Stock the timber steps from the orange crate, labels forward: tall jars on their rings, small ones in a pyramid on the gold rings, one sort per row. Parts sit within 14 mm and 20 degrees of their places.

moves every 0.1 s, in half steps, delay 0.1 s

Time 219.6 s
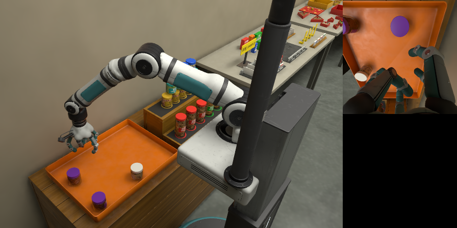C537 R405743493502600500512500599063t500528600i543486647m527537646r474536646l457486647e485615476

R447552438499536503500
R464540456501526502500
R479528475501516502500
R491512492499508503500
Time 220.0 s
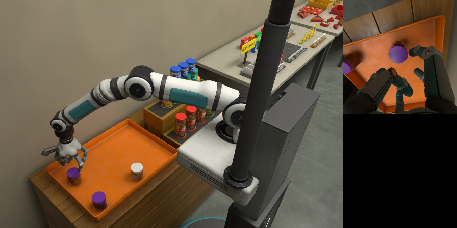C537 R394754481501600501535499594063t500528600i543486647m527537646r474536646l457486647e478633469

hold
hold
hold
hold
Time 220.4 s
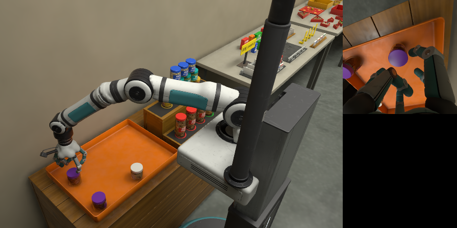C537 R393755480500600500537500593063t500528600i543486647m527537646r474536646l457486647e478636468

hold
hold
R504498502
hold
hold
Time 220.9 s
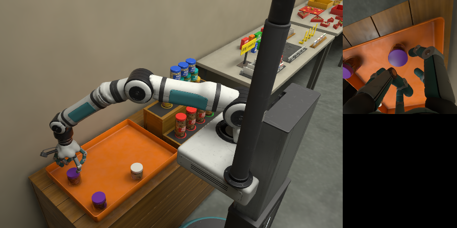C537 R393755480500600500537500593063t500528600i543486647m527537646r474536646l457486647e478636468

R504496500
hold
R503512498
R503540494
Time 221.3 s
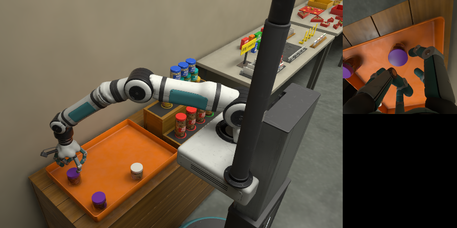C537 R393755480500600500537500593063t500528600i543486647m527537646r474536646l457486647e478635469

R505552493
R504546495
R502532496
R503520498
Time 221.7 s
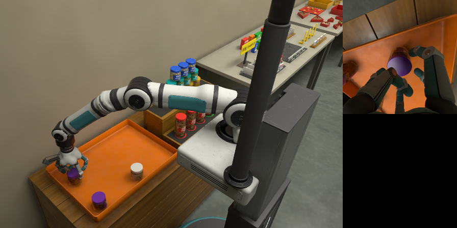C537 R394766479501600500537500593063t500528600i543486647m527537646r474536646l457486647e477644468

R504508500
hold
hold
hold
Ri489504500m493491500r506492500l510504500
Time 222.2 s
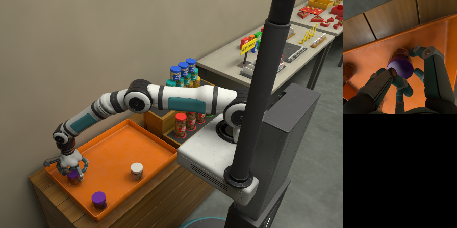C537 R394768479500600500537500593063t500528600i543486647m527537646r474536646l457486647e477646468

hold
Ri489504500l511504500
Ri490503499l508502500
Ri488503498r502498500l512503499
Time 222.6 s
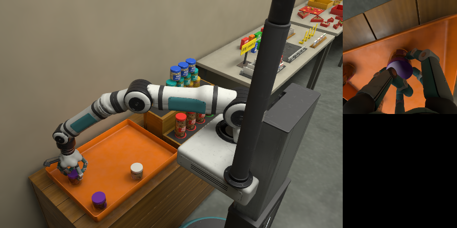C537 R394768479500600500537500593051t500528600i535489647m521529646r478530646l465489647e477646468

Ri487503497m498497500r503496500l512503498
Ri485503496m497496500r504495500l514503497
Ri483504494m496494499r505493500l517503494
Ri482504493m496494499r506492499l518503493
Rm495493498r506492498
R502500499
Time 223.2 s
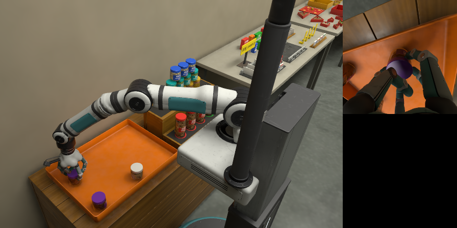C537 R394768479501600500537500593049t500528600i534489648m521528648r479528648l466488648e477646468

hold
hold
R502490499e501494497
R502476499e500480500
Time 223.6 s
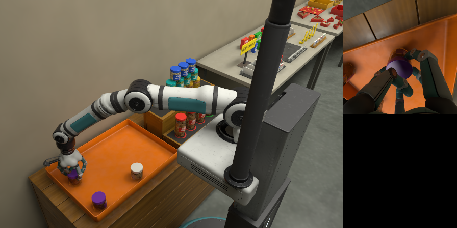C537 R394768479501600500537500593048t500528600i534489648m521528647r479527648l466488648e477647468

R503460501e500466500
R503446501e500454500
R504446500e500452500
R502448499e500458500
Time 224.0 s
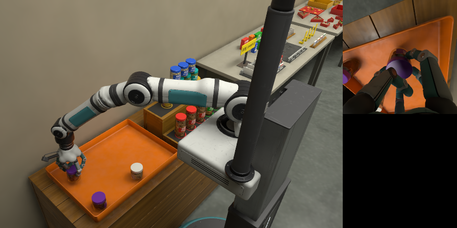C537 R394758479500600500537500593048t500528600i534488648m521527647r479527648l466487648e477639468

R502452499e500460500
R503452501e500460500
R503452501e500460500
R503456501e500464500
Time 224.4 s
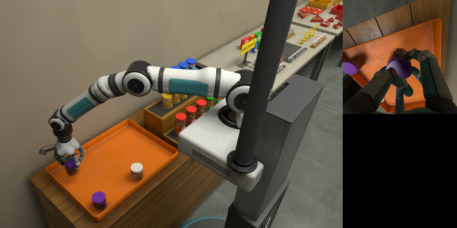C537 R394748479500600500537500593048t500528600i534488648m521527647r479527648l466487648e477628468

R503466501e500474500
R503482501
hold
hold
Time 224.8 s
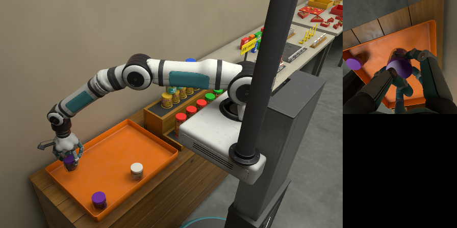C537 R394743479500600500537500593048t500528600i534488648m521527647r479527648l466487648e477622468

hold
hold
R512474509500496500500
R524450523500492500500
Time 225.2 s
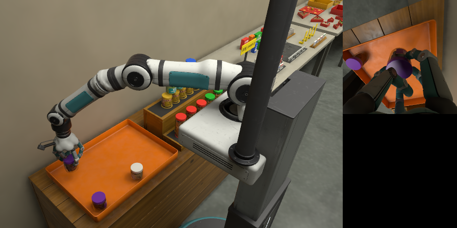C537 R394743479501600500537500593048t500528600i534488648m521527647r479527648l466487648e477622468

R542432545499480503500
R562428566500468500500
R573428576500462500500
R577432579500460500500
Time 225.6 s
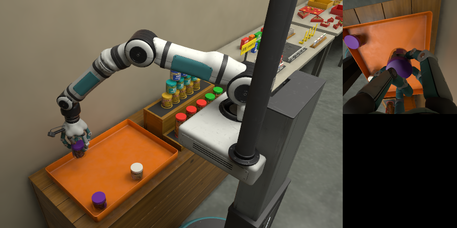C537 R404729491500600500519500598048t500528600i534488648m521527647r479527648l466487648e480602473

R577436583499458498500
R578438585501456497500
R579440584502454499500
R579442584500452500500
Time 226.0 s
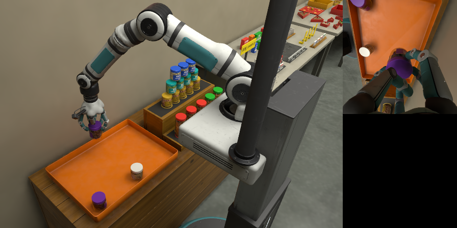C537 R421715509499600500486500599048t500528600i534488648m521527647r479527648l466487648e490583482

R578444585499452498500
R579446586501452497500
R580448585502450499500
R580448585502448499500
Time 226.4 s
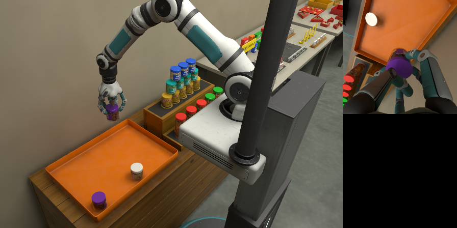C537 R438703528499600500451500587048t500528600i534488648m521527647r479527648l466487648e501571491

R581448587502448499500
R581450587499448498500
R581450587499448498500
R580452585502448499500
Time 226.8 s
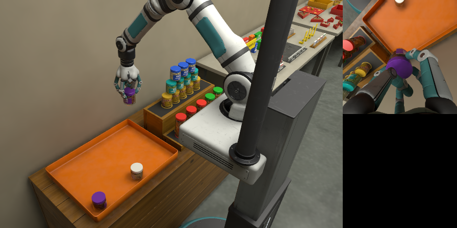C537 R456692547499600499421500561048t500528600i534488648m521527647r479527648l466487648e514563497

R581452587502448499500
R581454587502448499500
R581454587500448500500
R581454587499448498500
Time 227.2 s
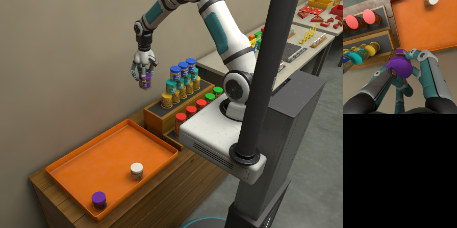C537 R474682567499600500403500526048t500528600i534488648m521527647r479527648l466487648e525559503

R582456589501450497500
R581458587502450499500
R581460587502450499500
R584460588502452499500
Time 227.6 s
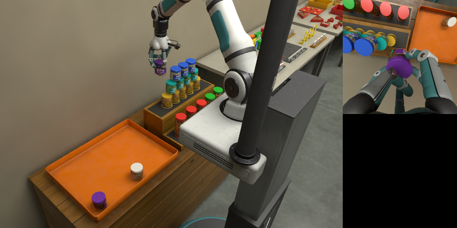C537 R491673587500600499401500487048t500528600i534488648m521527647r479527648l466487648e534559509

R584462588500454500500
R582466589500454500500
R582470589502456499500
R581474587502458499500
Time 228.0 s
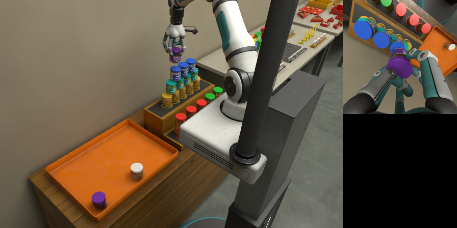C537 R510666607500600499412500453048t500528600i534488648m521527647r479527648l466487648e541563517

R574484578502464499500
R561496564502470499500
R540516539502476499500
R519534517500482500500
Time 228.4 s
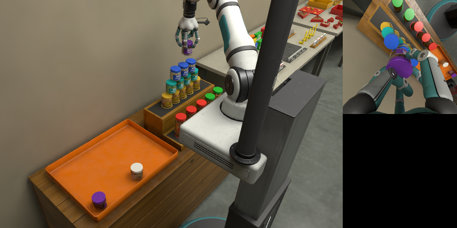C537 R525664623500600499427500432048t500528600i534488648m521527647r479527648l466487648e547572527

R505540504500486500500
R501536497502490499500
R502520495502494499500
hold
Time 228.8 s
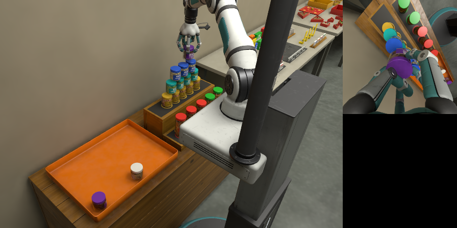C537 R526673625501600499434500425048t500528600i534488648m521527647r479527648l466487648e548577531

R501496497
hold
R498500497
R497510495501496502500
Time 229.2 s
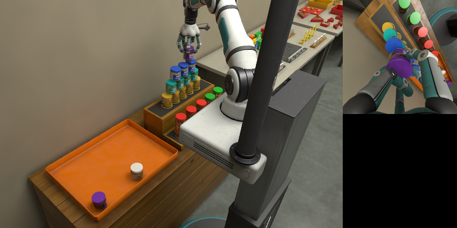C537 R526673625501600500434500425048t500528600i534488648m521527647r479527648l466487648e548577531

R497522495501492502500
R500520496501494502500
R500514496
hold
